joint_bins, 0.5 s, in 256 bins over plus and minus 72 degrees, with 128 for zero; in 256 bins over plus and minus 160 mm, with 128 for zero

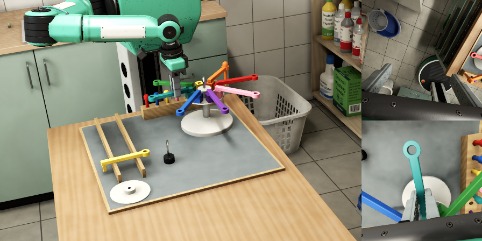R joints 104 39 -102 110 -81 82 -13, 539 -147 1009, 1 1 -100, -99 13 -1, 13. L joints 131 52 -108 91 -65 104 -142, 568 348 1238, 0 0 -100, 0 -100 0, 110. Torso joints 626. Base. Camera 2109 -819 1794, -81 35 -46, 44 89 -9

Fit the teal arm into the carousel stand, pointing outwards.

128 128 128 128 128 128 128 62 128 128 128 128 128 128 128 255 128 128 128 128
